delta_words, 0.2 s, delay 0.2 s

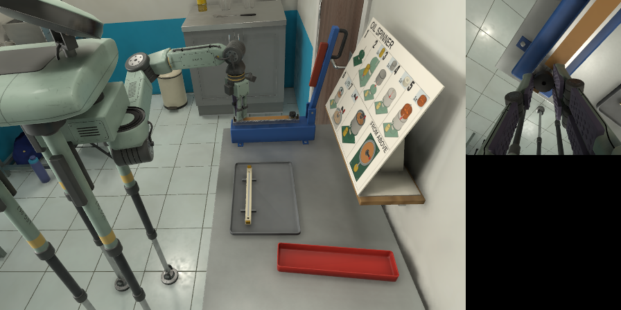R -28 657 1060, 0 100 0, 57 0 -82, 24. Base. Camera 778, -5 63 77, 100 8 0

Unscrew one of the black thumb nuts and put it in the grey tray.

R near 1 ccw 52 close 3 B500500500
